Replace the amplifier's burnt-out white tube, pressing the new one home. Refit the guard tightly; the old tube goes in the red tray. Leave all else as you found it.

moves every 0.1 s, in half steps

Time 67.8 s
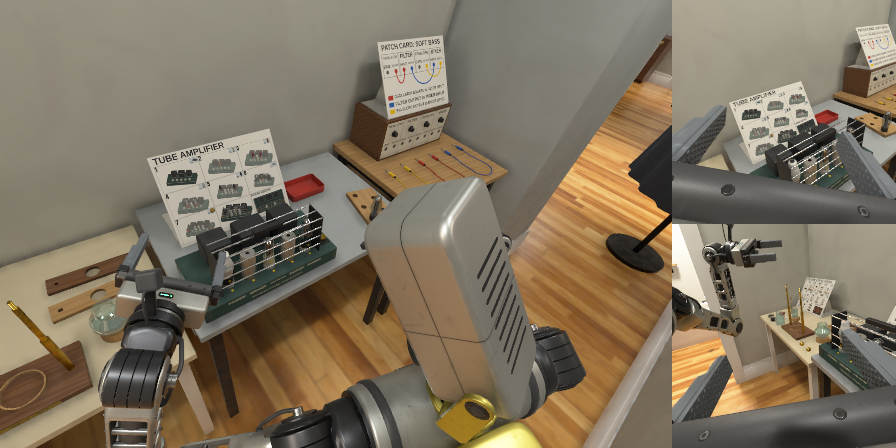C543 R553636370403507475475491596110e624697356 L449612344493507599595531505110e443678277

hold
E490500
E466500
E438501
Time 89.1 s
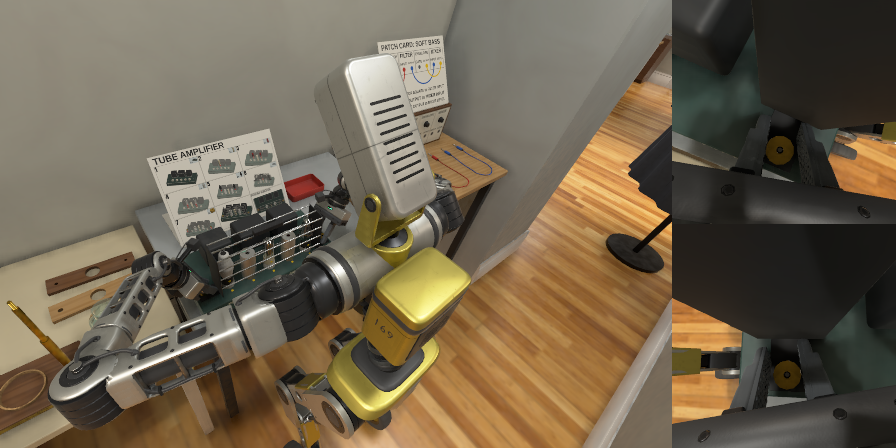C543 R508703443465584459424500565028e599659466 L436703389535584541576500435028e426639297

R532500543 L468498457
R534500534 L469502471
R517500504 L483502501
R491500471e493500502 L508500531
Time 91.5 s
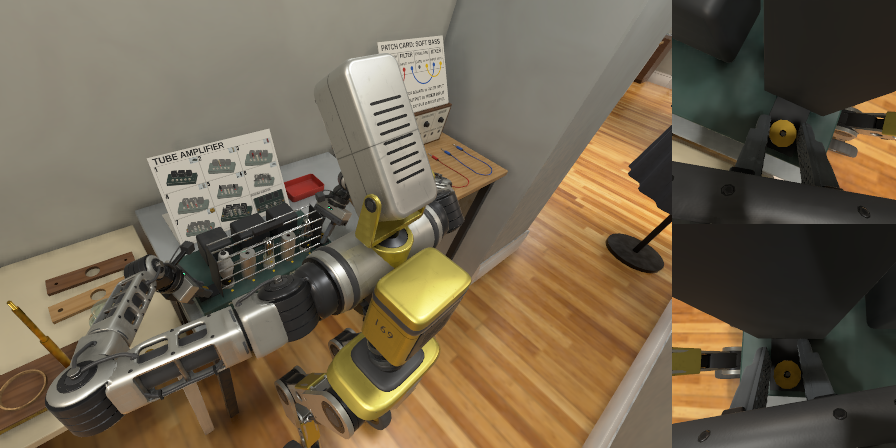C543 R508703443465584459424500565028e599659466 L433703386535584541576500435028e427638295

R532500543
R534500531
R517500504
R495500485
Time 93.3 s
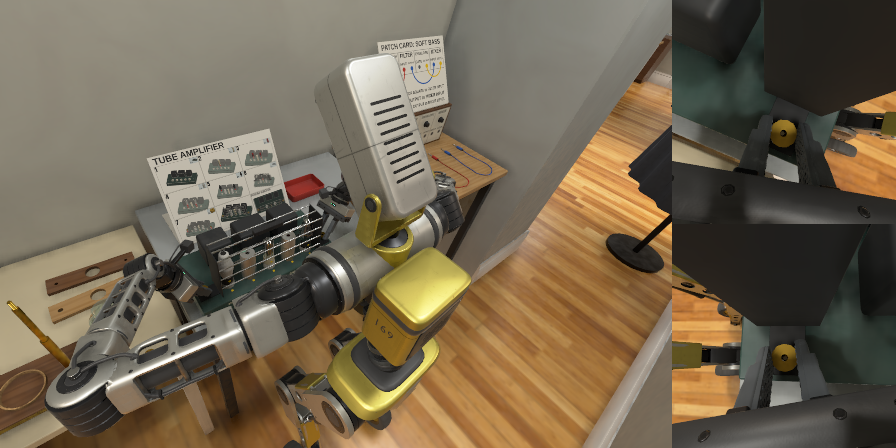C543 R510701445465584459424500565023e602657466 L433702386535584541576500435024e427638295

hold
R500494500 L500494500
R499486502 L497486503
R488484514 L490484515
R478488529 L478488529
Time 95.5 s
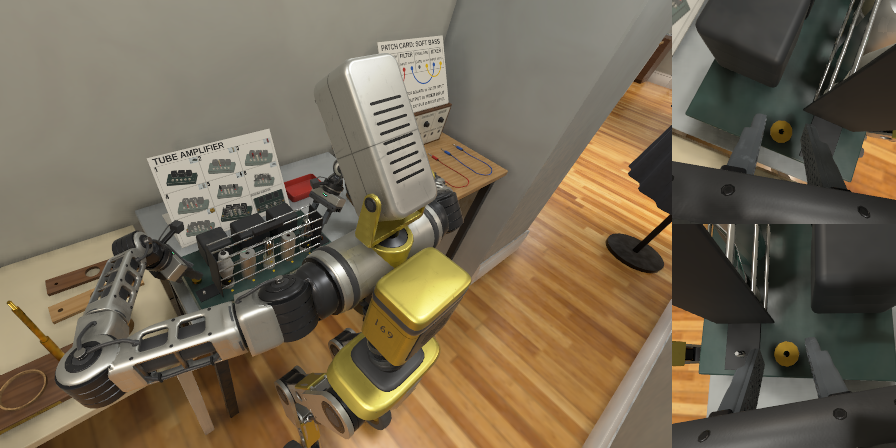C543 R504700456465584459424500565045e594658468 L424693396535584540575500434036e424641305

R539466528 L497392495497506503500
R554478538500500500507 L497392495497506503500e495470503
R560484544 L498394496496506502500e492470512
R557484544500500500503 L501396498496506502500e492476519
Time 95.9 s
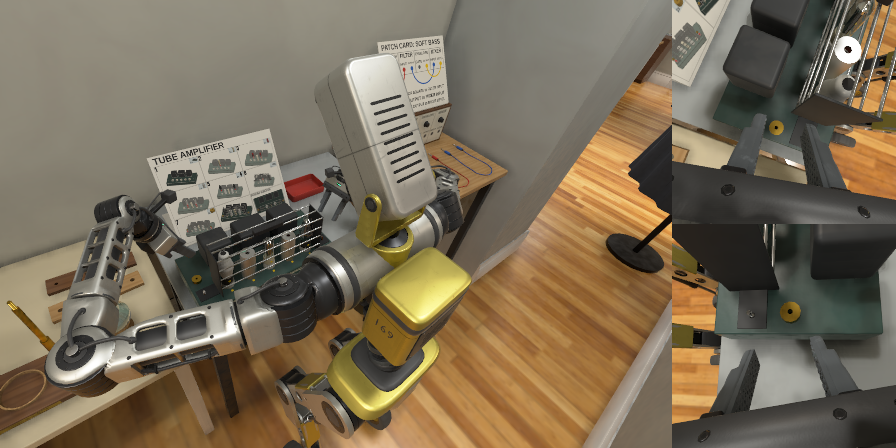C543 R516694465464584459424500565055e603653467 L424669395535586537572500431036e422635305

R544488532 L523406510497506503500e489476528
R527494521 L548422520497508503500e489480535
R512496510 L573454531495508503500
R503498503 L590484540495508503500
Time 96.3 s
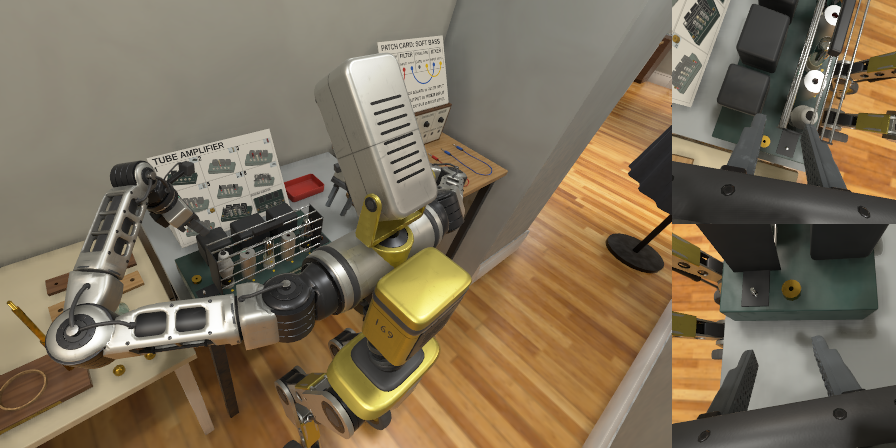C543 R521693469465584459424500565055e608650466 L436656400534588532568500427036e420631313

L597502543497508503500
L600506543497508503500
L600508543497508503500
L597510543497506503500
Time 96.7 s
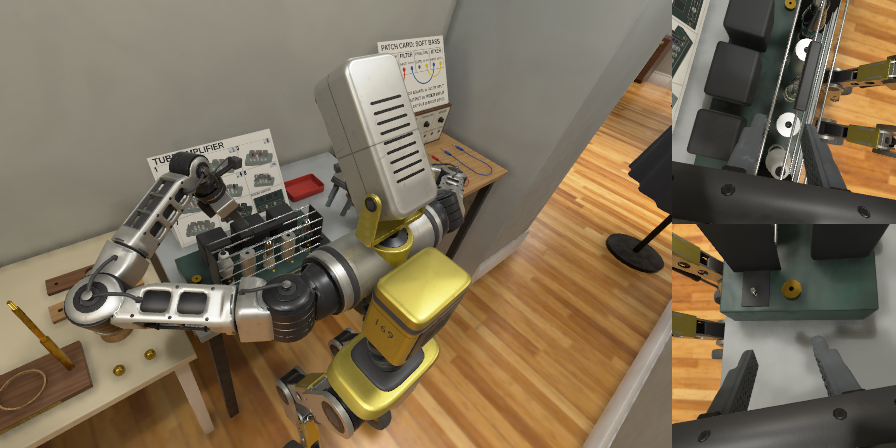C543 R521693469465584459424500565055e608650466 L458657410534590528564500423036e418631328

L591516541497506503500
L581522535499506502500
L550536522500504500500e506508536
R500500500 L519546508500502500500
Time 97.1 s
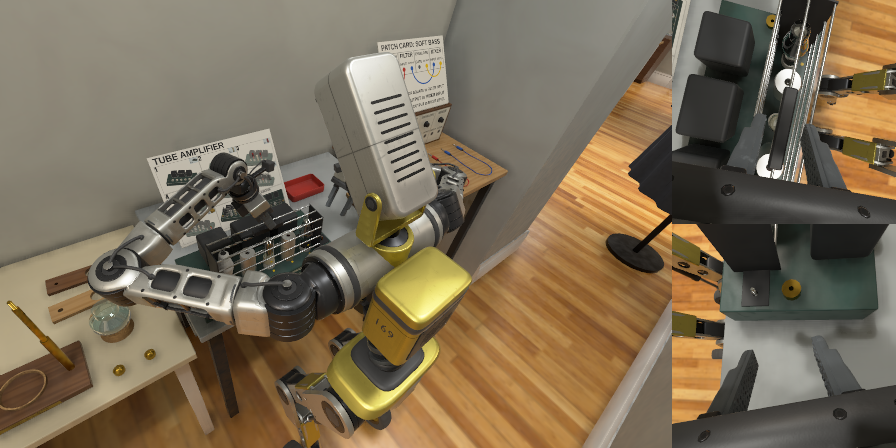C543 R521693469465584459424500565055e608650466 L472663416533591526561500421036e419632342

L504538501
L500526500
L500512500
hold
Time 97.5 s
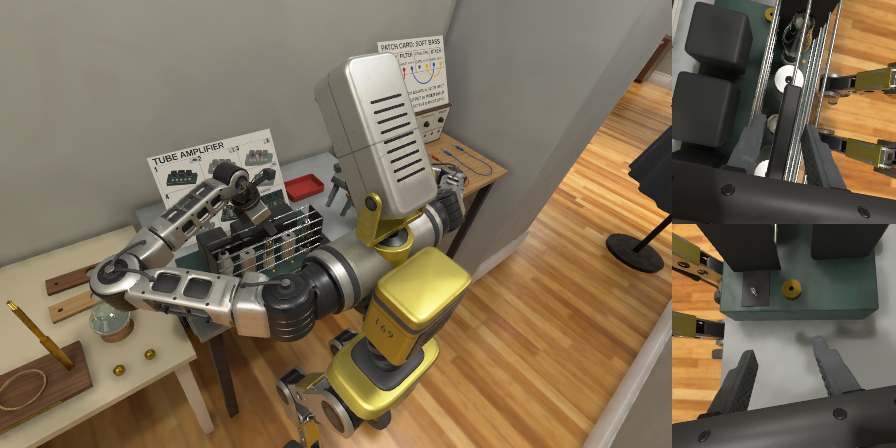C543 R521693469465584459424500565055e608649466 L472668416533591526561500421036e420635341

hold
L500500500500500500464
hold
hold
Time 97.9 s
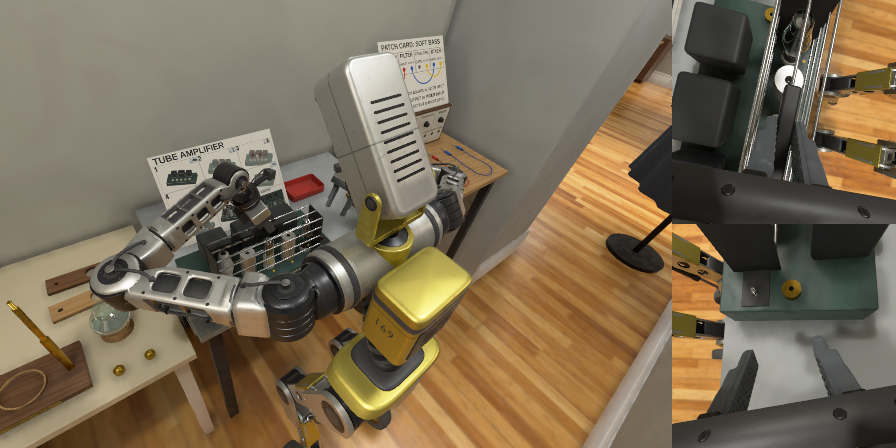C543 R521693469465584459424500565055e608649466 L473668416533591526561500421016e420635341

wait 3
L498494499
L498488499
L500476500
L500462500
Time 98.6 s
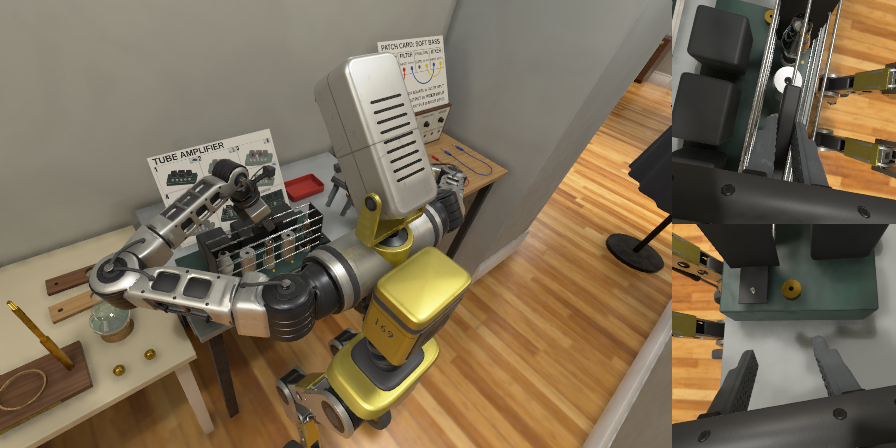C543 R521693469465584459424500565055e608650466 L472665416533591525561500421016e419634342

L499432502
L499404502
L500390500
R500498497 L500392497
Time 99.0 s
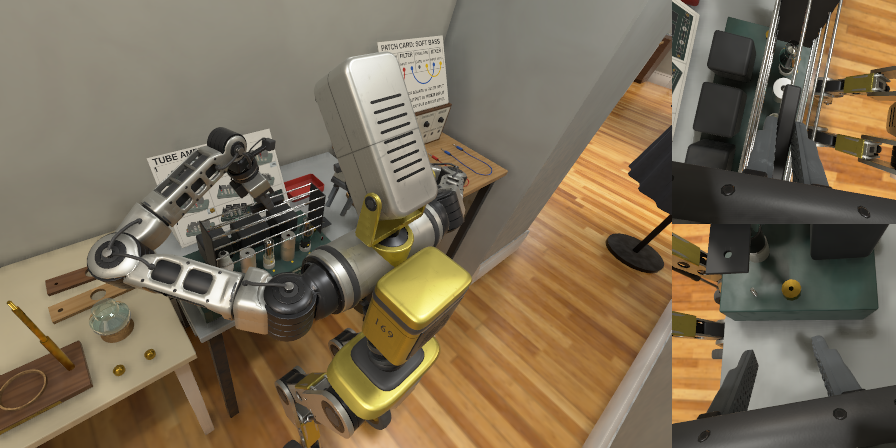C543 R521693469465584459424500565055e608649466 L472644416533591525561500421016e420625345

R490480481500504500500 L489406491501494498500
R478460461499508502500 L474424481501486498500
R467444443500510503500 L450456463503476500500
R462434433500512503500 L432484447502468501500
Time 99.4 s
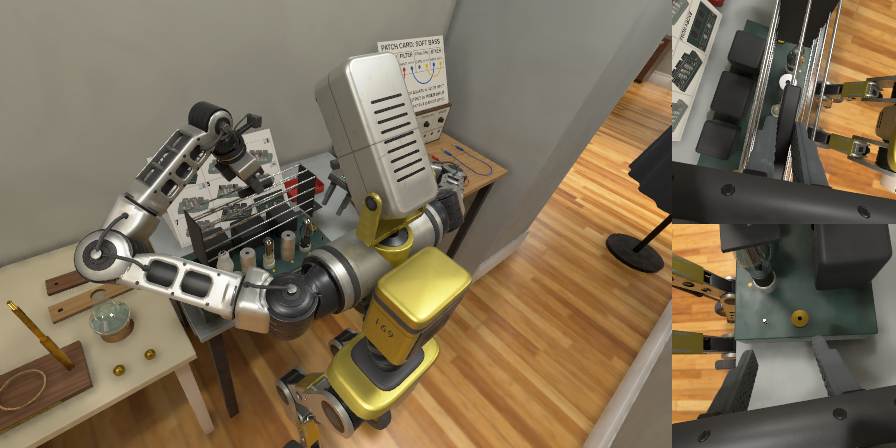C543 R515683459461584461428499569055e607648467 L464631410529591530571500430016e420618341

R459430428500514503500 L421498438500464500500e492504401
R457432427500514503500 L421500438500462500500
R452436427500516503500 L423498439500462500500
R445444426499518504500e436494522 L423498439500462500500
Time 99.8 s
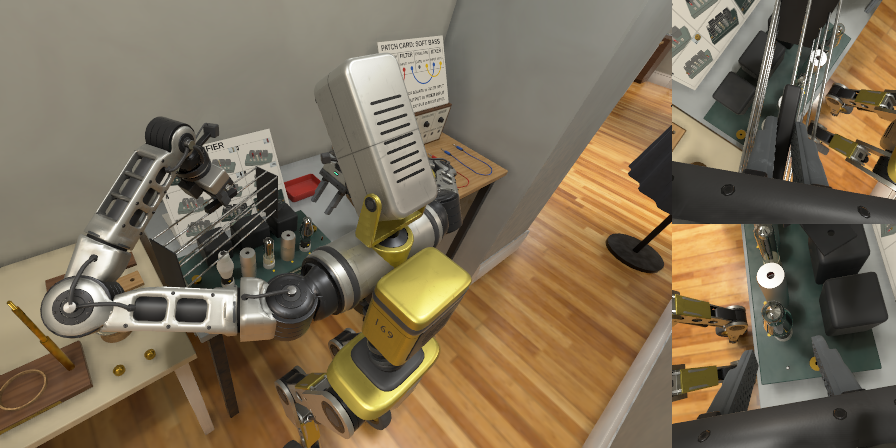C543 R505669443455583467437497578055e599648470 L447631397520591538589500454016e419620320

R436456427498522506500 L420500440500462500500
R428466428498526509500 L420500440500462500500
R419482431497530510500 L421498438500464500500
R414496434495532512500 L423496437500464500500
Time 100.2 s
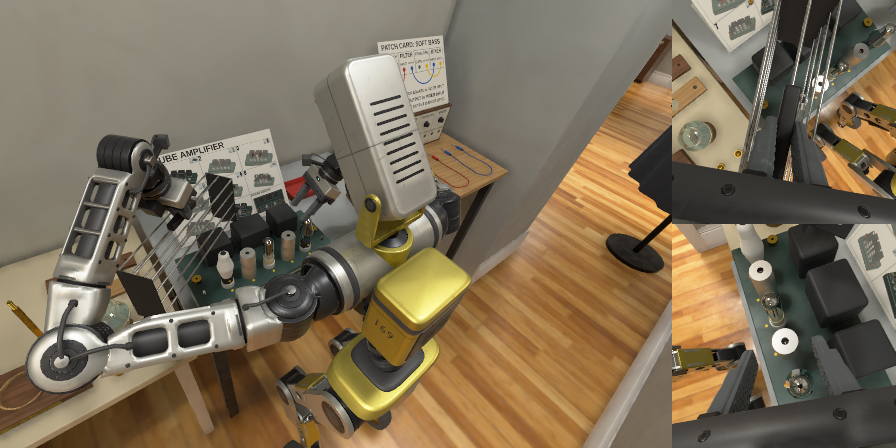C543 R488663428444579476454495589055e580648474 L429632383508590542598500481016e423623303

R414506434495530512500 L421498438500462500500
R414512434495528512500 L421498438500462500500
R416516436492528512500 L420498437500462500500
R418518433491528513500 L426498439500464500500
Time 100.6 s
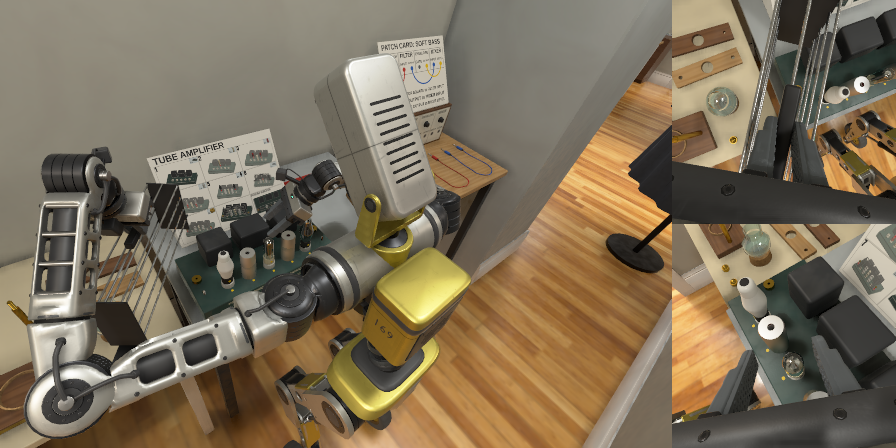C543 R470666413433573485474496597055e556653469 L412632369496591542599500510016e429624291

R420520434493526515500 L445498453500472500500
R421522435494524513500 L465498470500482500500
R424528441494524510500 L482498487
R429534450494520510500 L495498496500498500500
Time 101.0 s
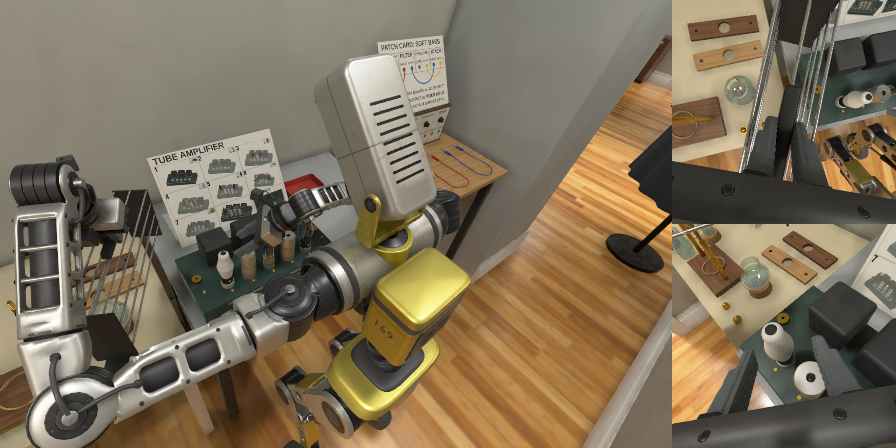C543 R452670398425566495492499600055e537659456 L405632363491591541598500522016e432625287

R445540469496512507500
R462542489
R473538501 L502496501
R480532502
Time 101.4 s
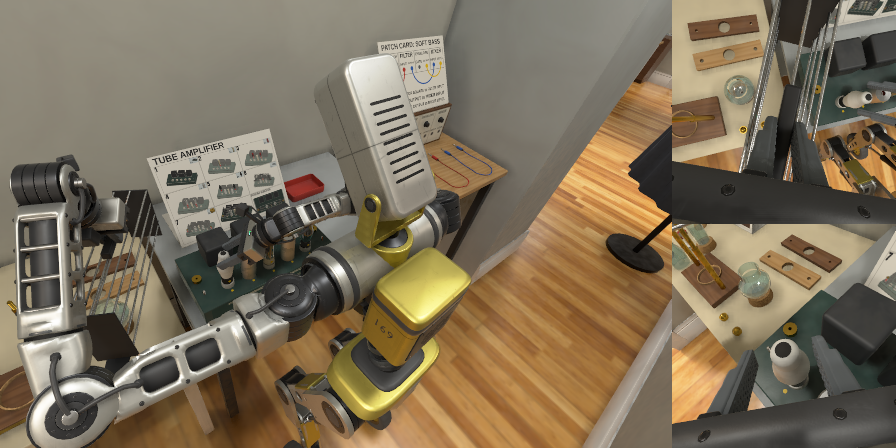C543 R444679396423564497496500600055e532664449 L405632363491591541598500522016e432625287

R489520501
hold
hold
R502500501500500500465
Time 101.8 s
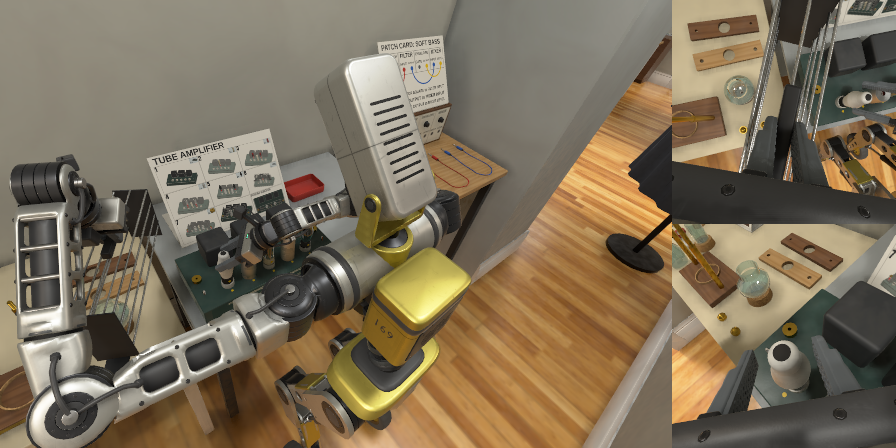C543 R443680396423564497495500600053e532665449 L405632363491591541598500522016e431625287

hold
hold
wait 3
R501492498
R501482498
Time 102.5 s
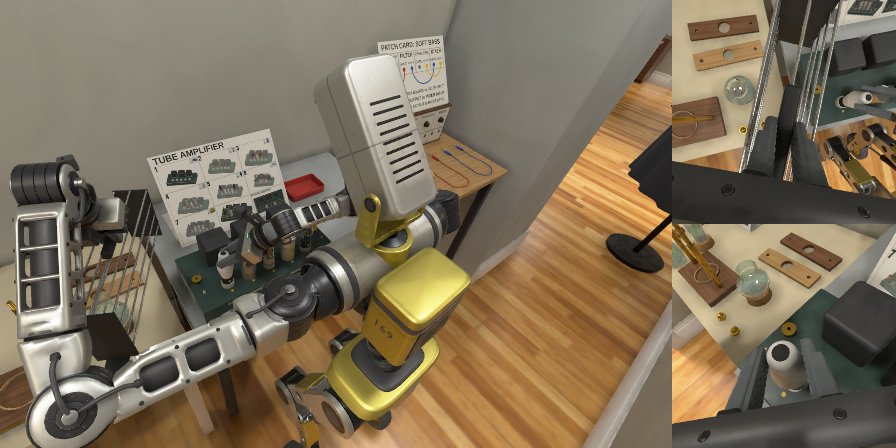C543 R443680396424565497496500600034e532665449 L405632363491591541598500522016e431625287

R500470500
R500454500
R499424510493502505500
R498410527488504505500
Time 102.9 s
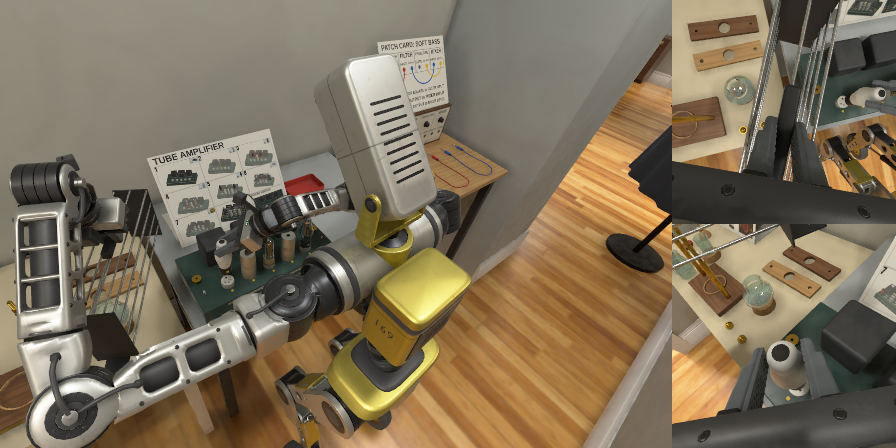C543 R443667397422563495496503600034e530661450 L405632363491591541598500522016e431625287

R499408560480504512500
R506422589477504512500
R519448611498500499500
R531472621526492485500
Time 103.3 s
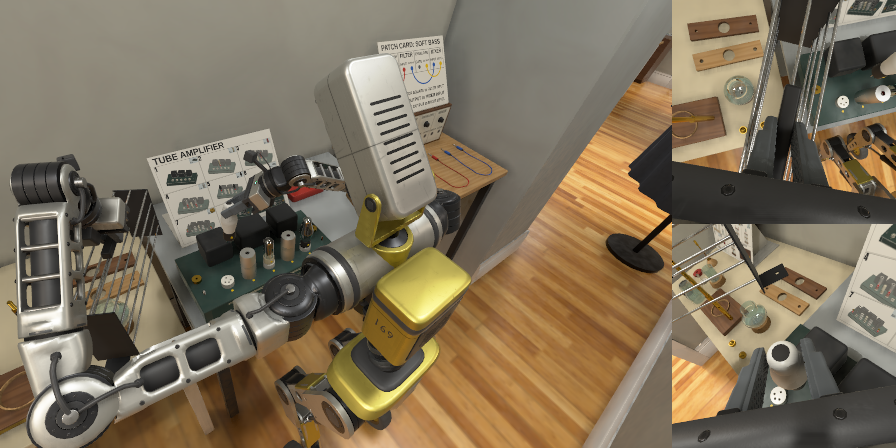C543 R445653418421561492497508600034e538655459 L405632364491591541598500522016e432625287

R540488626537490479500
R546500628538490477500
R548510628537490479500
R550518627535490480500
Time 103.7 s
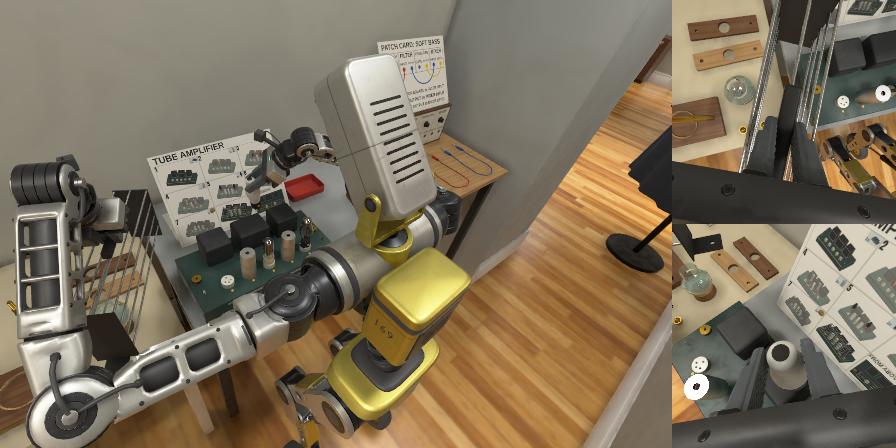C543 R455653446432573505488482598034e550645469 L405632363491591541598500522016e432625287

R549530624533490480500
R551538622529490478500
R552546618527490478500
R553550614527488478500
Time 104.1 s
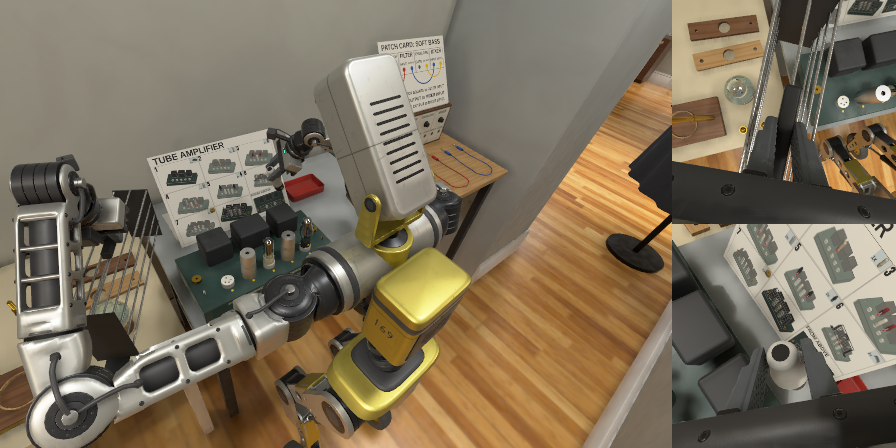C543 R466662472444581517476464590034e563642474 L405632363491591541598500522016e431625287

R553556611524488478500
R553558611523490480500
R551560609523490480500
R552562608523490480500
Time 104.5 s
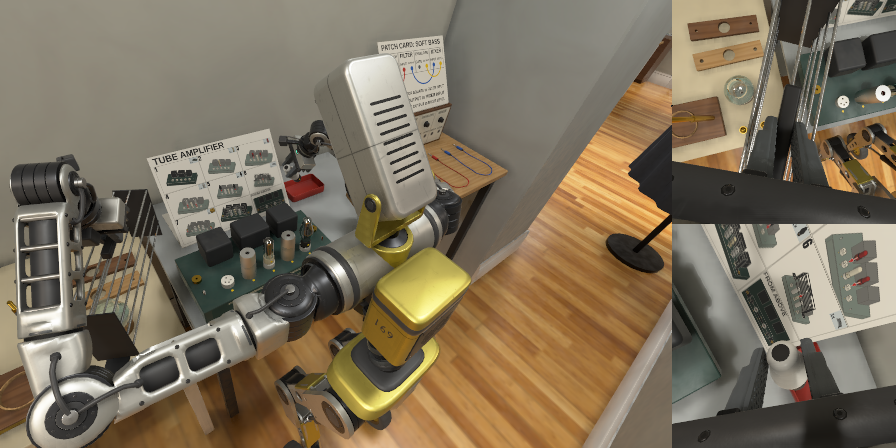C543 R478675497455585527462454580034e572643475 L405632363491591541598500522016e431625287

R552562608521490481500
R549560605523490483500
R544554593520492483500
R536542575517494486500
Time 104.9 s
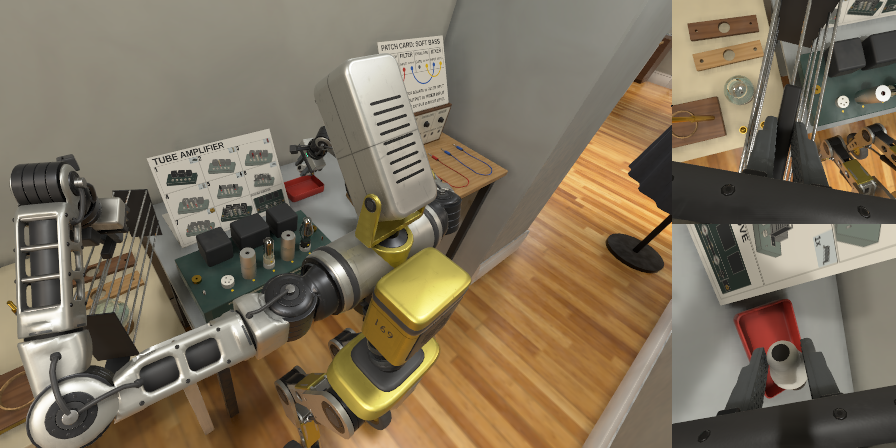C543 R488688519464586537450449570034e576644474 L405632363491591541598500522016e431625287

R522524542
hold
hold
hold
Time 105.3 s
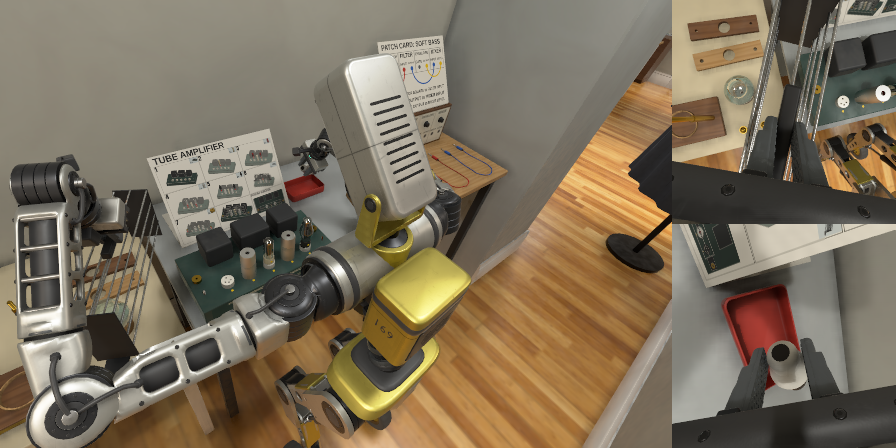C543 R490690522466585539449448568034e576645474 L405632363491591541598500522016e431625287

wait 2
R500508500
R500522500
R501544498501502498500
R500560497
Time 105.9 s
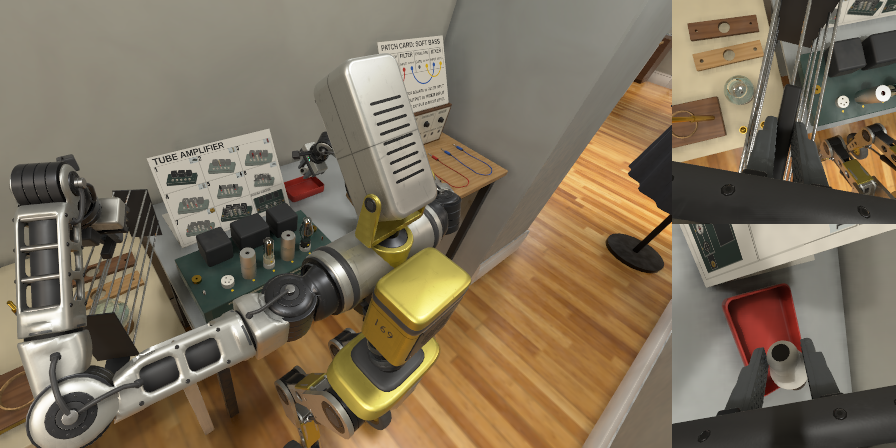C543 R490695522466585540449448568034e576647474 L405632363491591541598500522016e431625287

R492558501
R483544504
R476536506
R475534508
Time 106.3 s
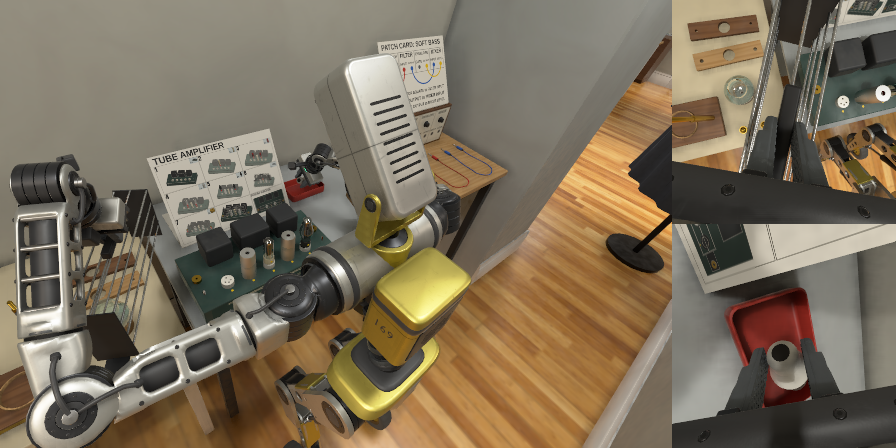C543 R487706523466585540449448568034e571651472 L405632363491591541598500522016e431625287

R479532509
R485532508
R487532510
R488528511
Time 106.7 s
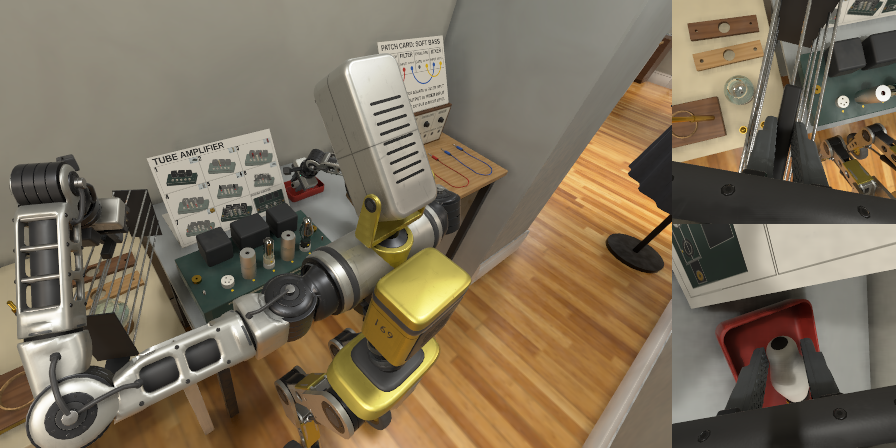C543 R483713525467585540449448568034e564654470 L405632363491591541598500522016e431625287

R491522508
R493514505
hold
R500502500499502502514
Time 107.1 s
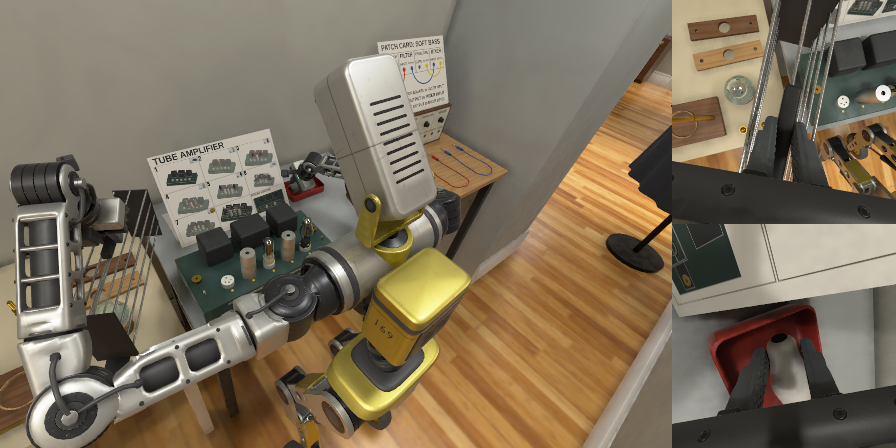C543 R481716526467585540449448568033e561655469 L405632363491591541598500522016e431625287

R500502500499502502510
hold
hold
hold
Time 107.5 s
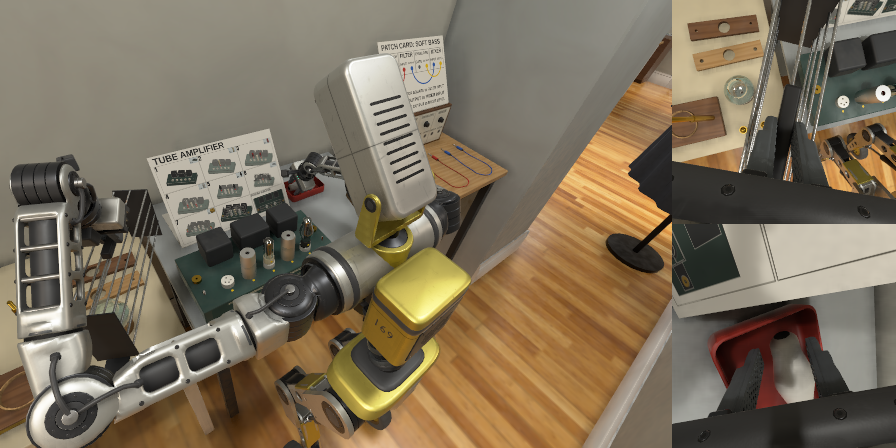C543 R481716526466585540450448569043e561655469 L405632363491591541598500522016e431625287

hold
hold
R504488495
R509476489
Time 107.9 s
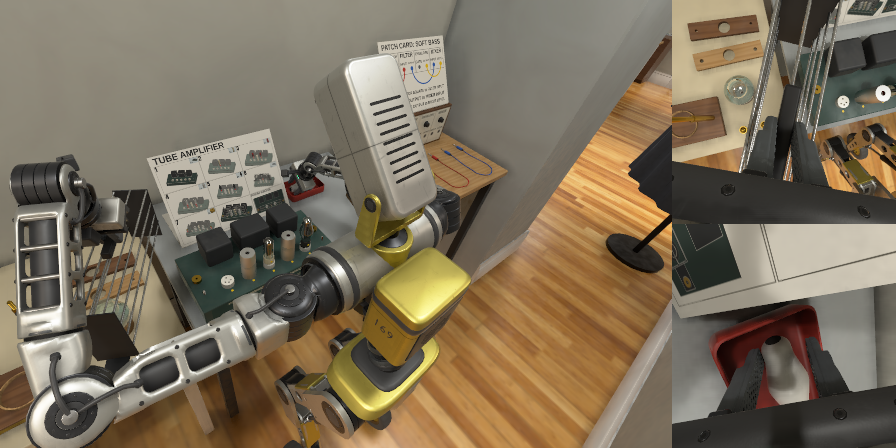C543 R481716526466585540450448569043e562655469 L405632363491591541598500522016e431625287

R520456480499502502500
R532442472496508502500
R547442472485526505500
R559452474474544509500
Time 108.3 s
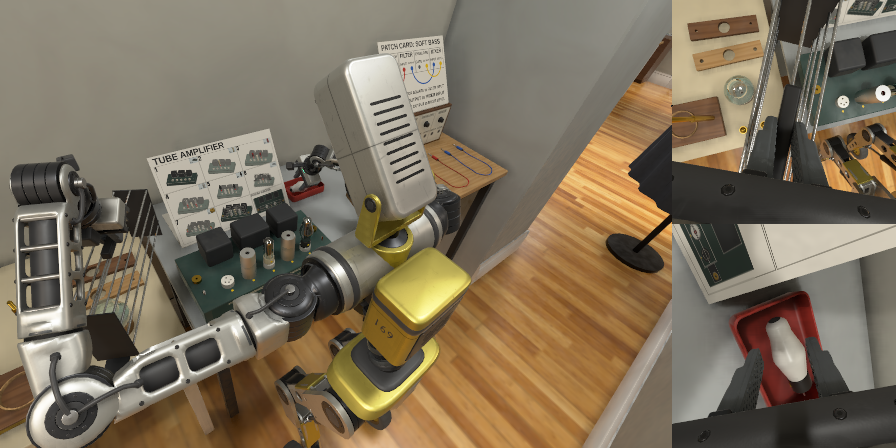C543 R488705520468586539457450575043e572651472 L405632363491591541598500522016e431625287

R570460476468552512500
R579464478468556512505
R589468479471558509500
R595470478472558508506
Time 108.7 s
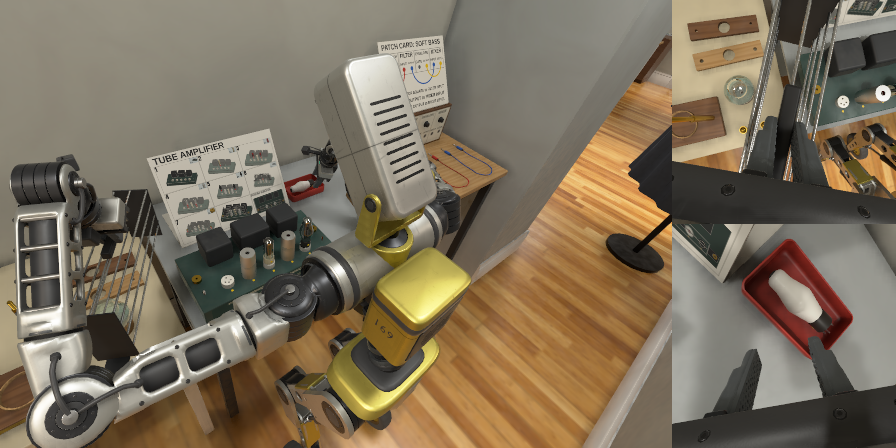C543 R505696516475592531497467594048e586648473 L405632363491591541598500522016e431625287

R603474481474558506500
R611476481474558506500
R616476481476560506500
R620474479476560503500
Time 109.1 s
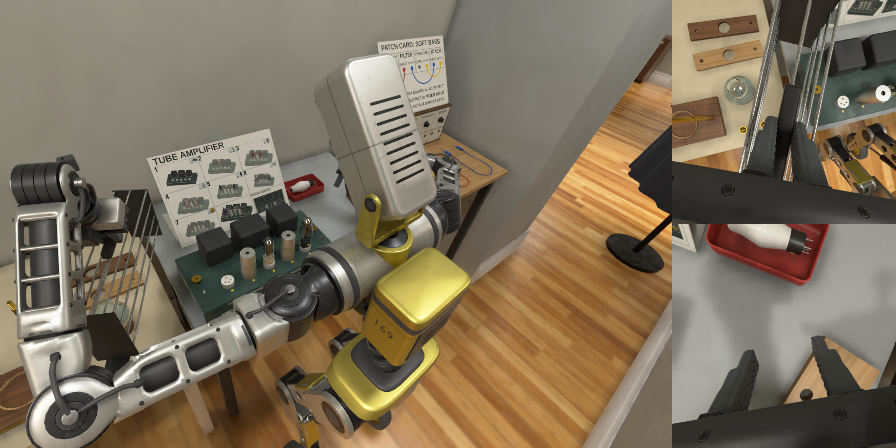C543 R528691511482596523540486591054e604644469 L405632363491591541598500522016e431625287

R622472481477560502500
R618474482479558500504
R593480487483544501500
R557488491489528501497
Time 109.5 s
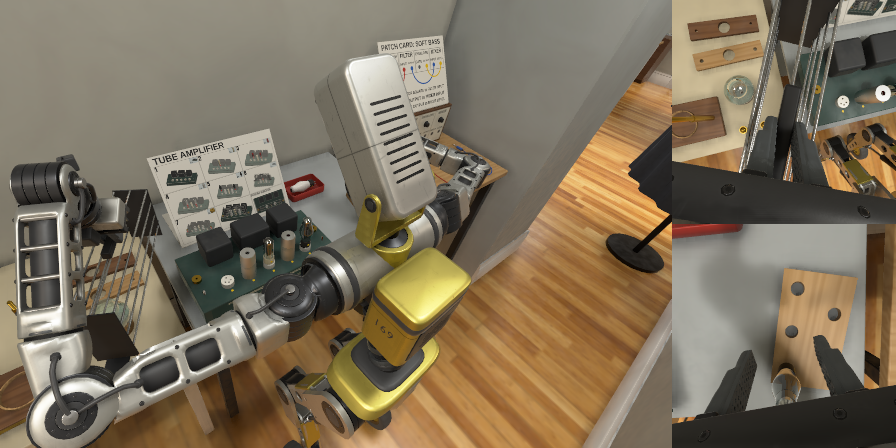C543 R552685508488598515573498569058e620636462 L405632363491591541598500522016e431625287

R527494496494514500500
R508498499
hold
hold
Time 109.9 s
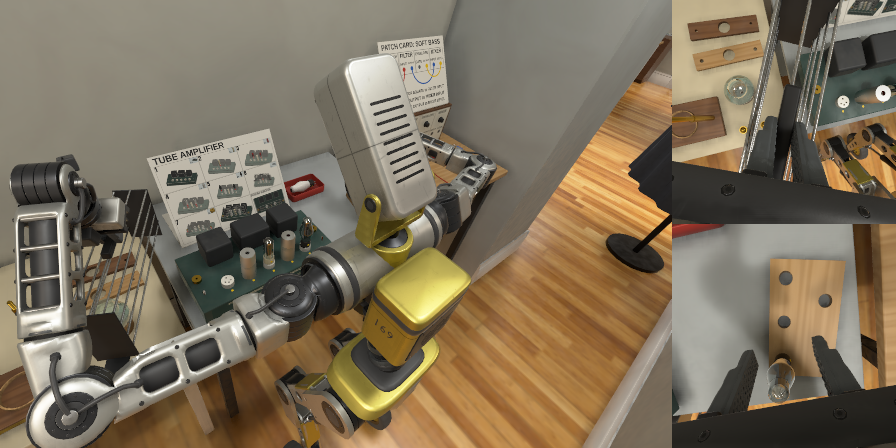C543 R556684507489598513577500564055e623634460 L405632363491591541598500522016e431625287

hold
hold
R502496491500490497500
R503490481500478494500
R505486467498458490500
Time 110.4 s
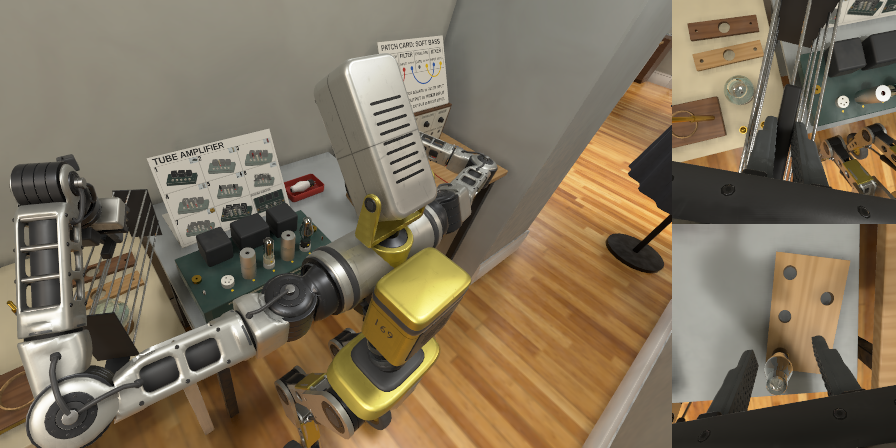C543 R556683504490599512568498573055e623634460 L405632363491591541598500522016e431625287

R506484456496440486504
R512492455496432486500
R515504460495432488500
R517516467492432488500
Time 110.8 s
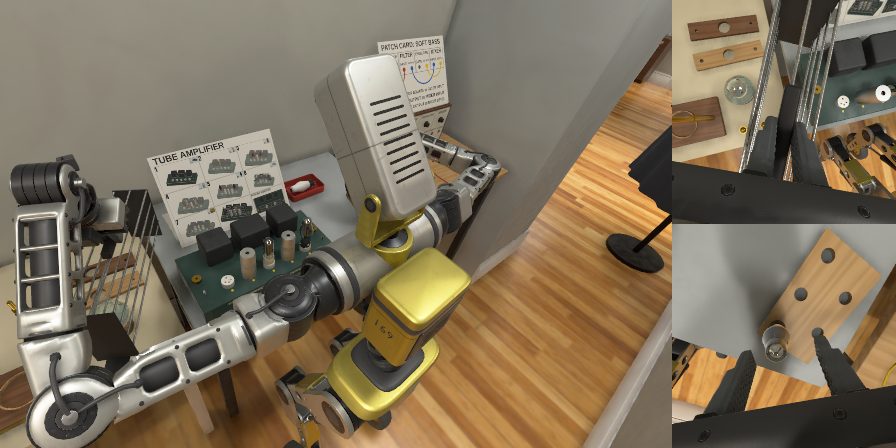C543 R559682495496600505523496597059e625633459 L405632363491591541598500522016e431625287

R518522476492436491500
R514518483492452494500
R509512489495468496500
hold
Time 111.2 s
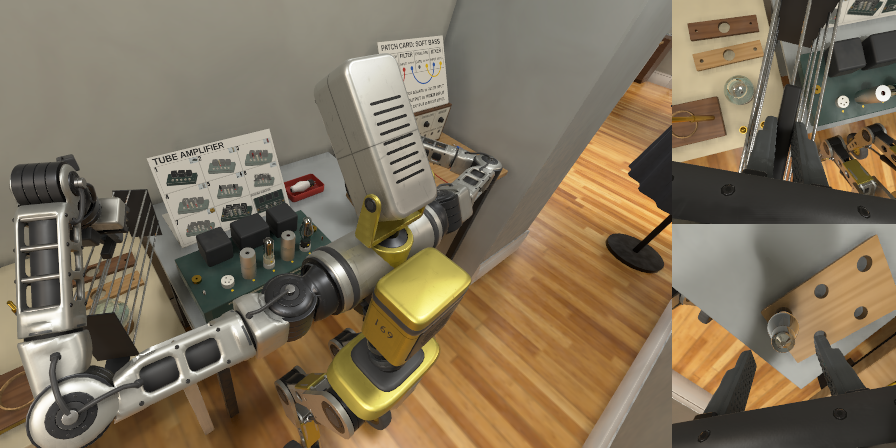C543 R561686492500600500491500600059e625633458 L405632363491591541598500522016e431625287

R503502500500496500500
R502500501
hold
hold
R500514500
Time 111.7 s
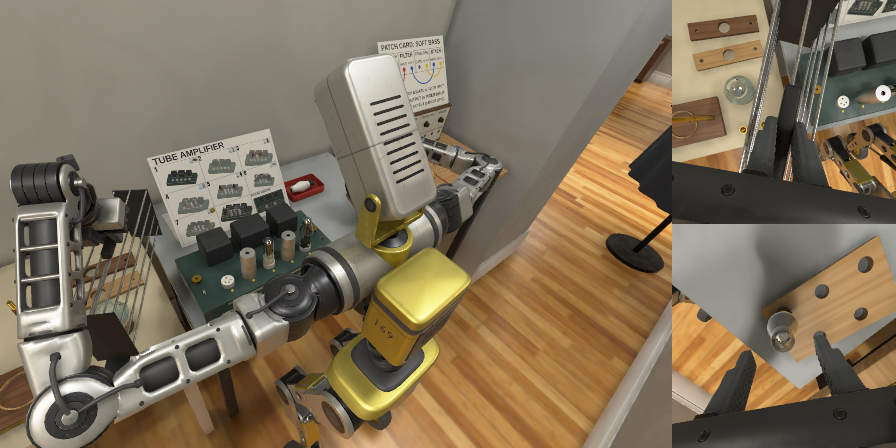C543 R561686492500600500490500599059e626633458 L405632363491591541598500522016e431625287

R500530500
R501550498
R500564497500500500503
R500568497
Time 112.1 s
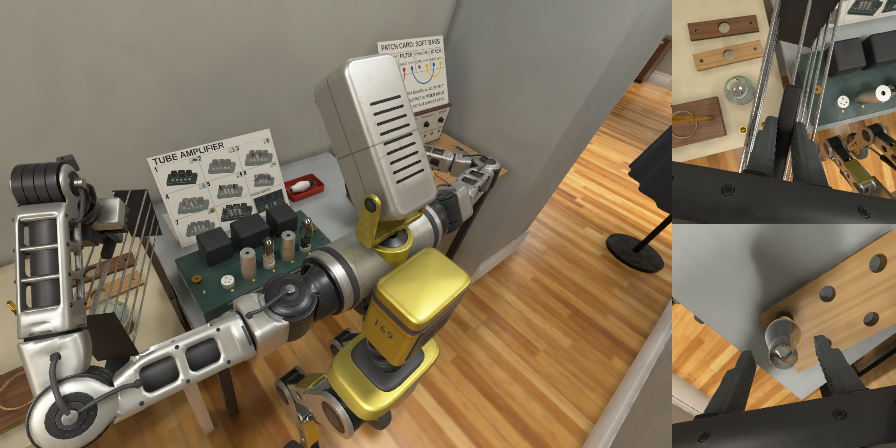C543 R561696491500600500490500600062e625634458 L405632363491591541598500522016e431625287

R500562500500500500494
R500546500
R500528500
R500514500
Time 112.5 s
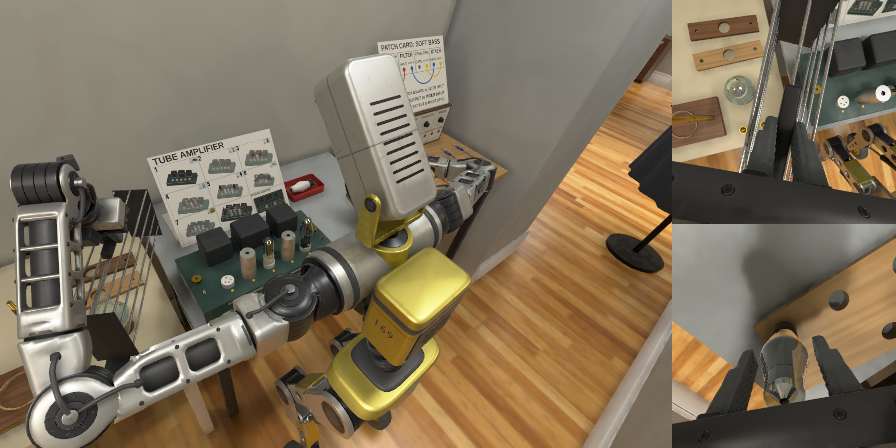C543 R561707491500600500490500600056e624637459 L405632363491591541598500522016e431625287

hold
hold
R500500500500500500474
hold
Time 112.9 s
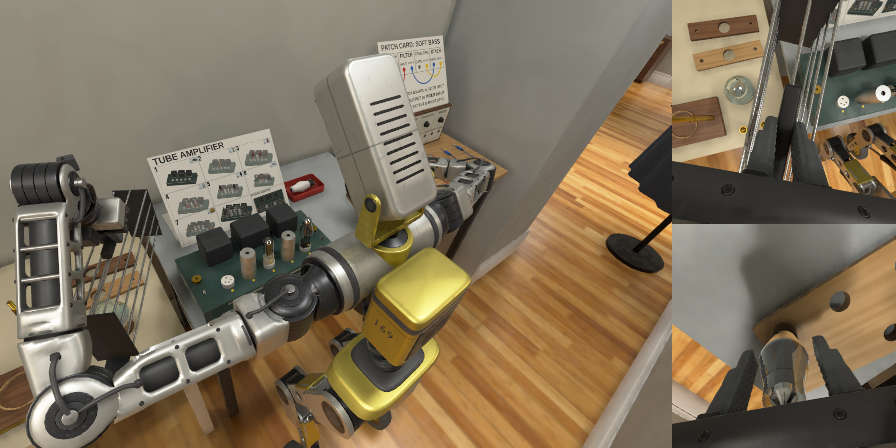C543 R561707491500600500490500600048e624637459 L405632363491591541598500522016e431625287

hold
hold
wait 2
R502492501
R502480501
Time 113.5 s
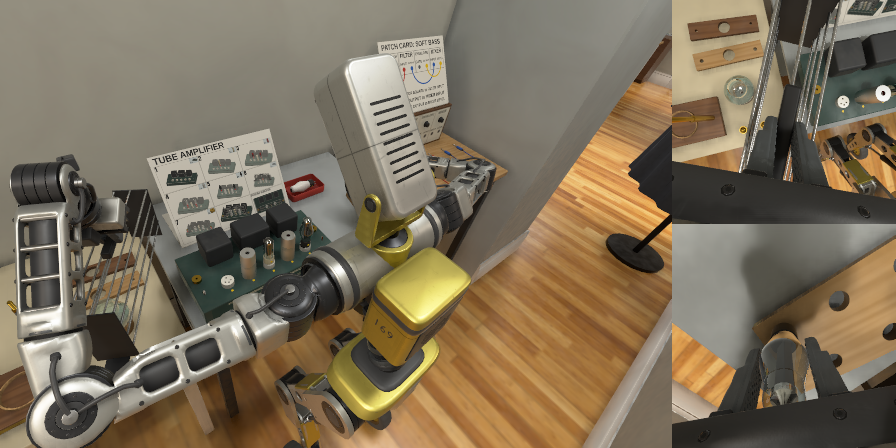C543 R561706492500600500490500600042e624637459 L405632363491591541598500522016e431625287

R500462500
R495446496500502500500
R469434481500512500500e488492511
R435430465500524500500e468502525
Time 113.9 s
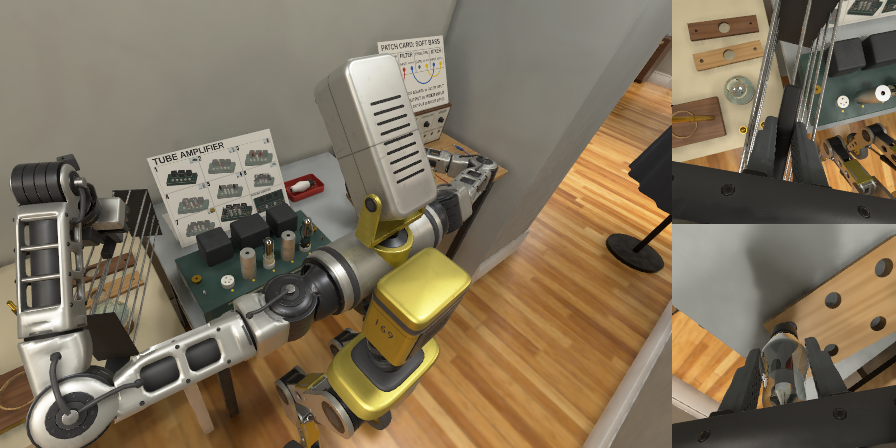C543 R556694489500600500497500600042e624635459 L405632363491591541598500522016e431625287

R411434453500532500500e441520539
R401442447500536500500e423528544
R396446443500536500500e409528545
R396446443500538500500e394516544
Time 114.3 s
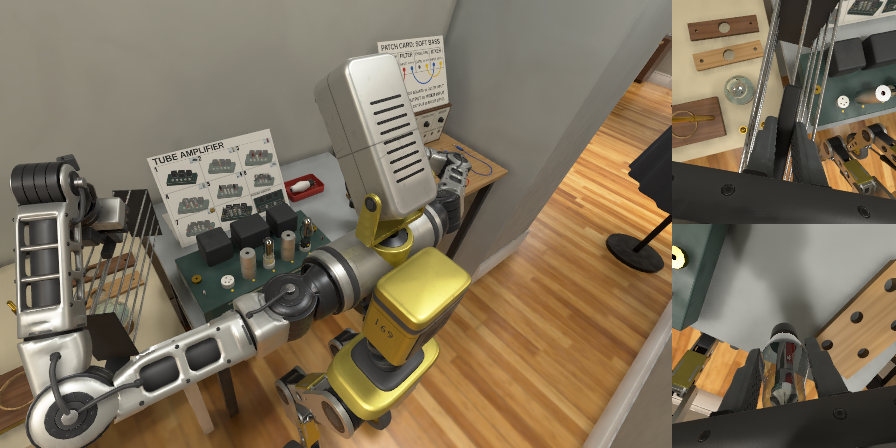C543 R535681477500600500523500597042e608640469 L405632363491591541598500522016e432625287

R395446442499538502500e388496539
R395446442499538502500e390464533
R395448442500540500500e390438524
R396452437500540500500e390428514
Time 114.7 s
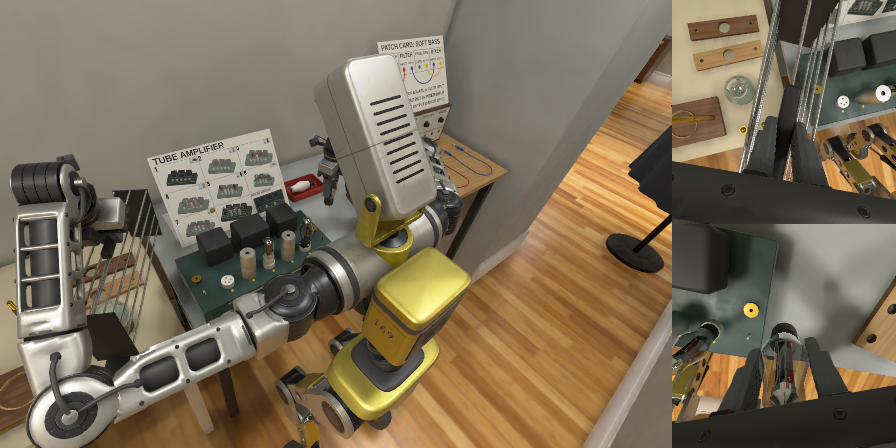C543 R511669464501600500551499586042e583633476 L405632363491591541598500522016e431625287

R396456434499542502500e391430499
R397458433499544502500e388448489 Le503500500
R398464429499542502500e386464476
R400470423499538502500e391454465
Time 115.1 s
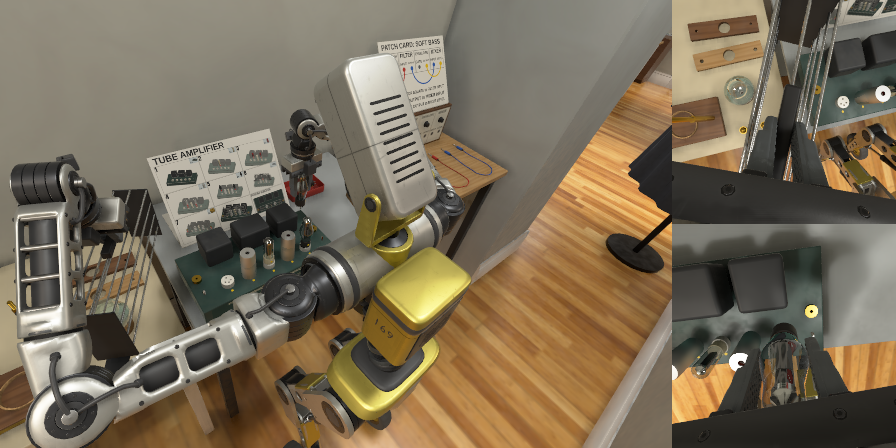C543 R488661448501600500575500566042e558621473 L405632363491591541598500522016e431625287

R401478418502536501500e394458454
R403482417502536501500e395470444
R405492411499536502500
R409500406499536502500
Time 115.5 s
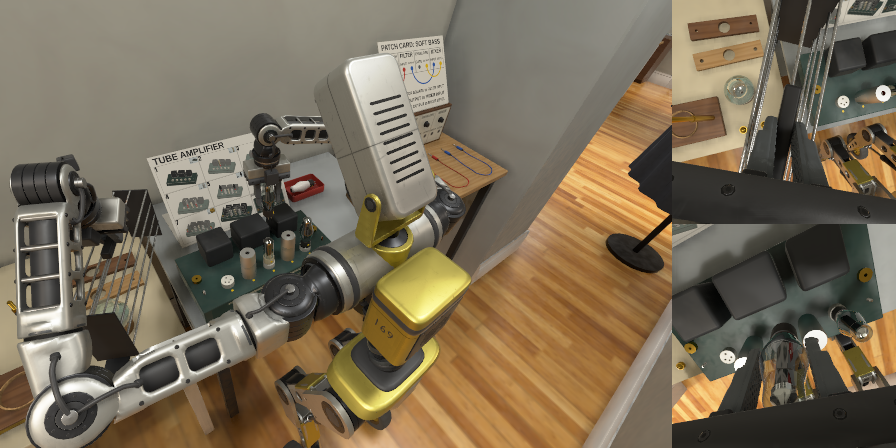C543 R467658429501600500590499543042e534614461 L405632363491591541598500522016e432625287

R413508402502540501500
R416514402502544501500
R421524401500544503500
R430538403499544502500
